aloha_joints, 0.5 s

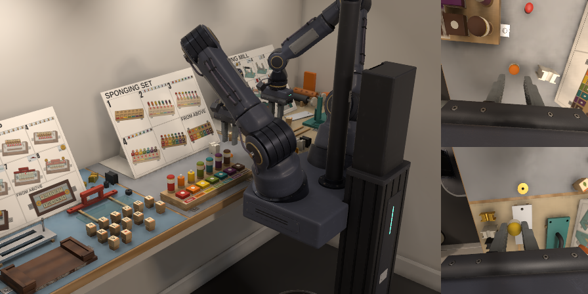R joints 8 13 12 124 -32 48 -64, 351 -222 111, 0 0 -100, 100 0 0, 24. L joints -15 50 28 99 -45 58 -21, 406 -34 74, 0 0 -100, 100 0 0, 33. Torso joints 486. Base. Camera -777 1362 840, 61 -69 -40, -75 -66 1
[-0.265, 0.868, 0.480, 1.733, -0.785, 1.005, -0.375, 0.30, 0.139, 0.235, 0.215, 2.168, -0.551, 0.843, -1.110, 0.22, 0.486, 0.000, 0.000, 0.000]

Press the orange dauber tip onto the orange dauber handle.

[-0.273, 0.967, 0.407, 1.755, -0.863, 0.884, -0.323, 0.30, 0.139, 0.234, 0.215, 2.169, -0.551, 0.843, -1.109, 0.00, 0.486, 0.000, 0.000, 0.000]
